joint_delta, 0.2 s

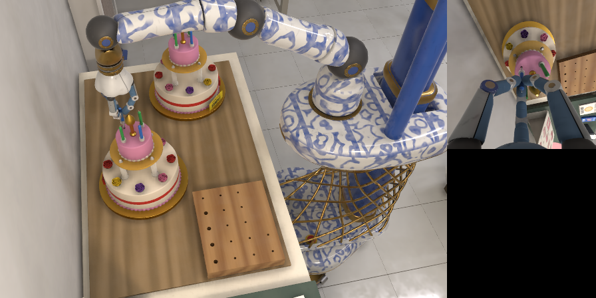R joints 1 54 13 37 -11 88 -125, 681 33 306, 2 0 -100, -66 75 -2, 3, tips 0 -9 146, 9 5 146, -8 4 146. Torso joints 534. Base. Camera 580 899 1217, -12 -60 -79, -98 19 0

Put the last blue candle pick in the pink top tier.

R502498500520500482502497t500510495i487493492m513492492 B500500500
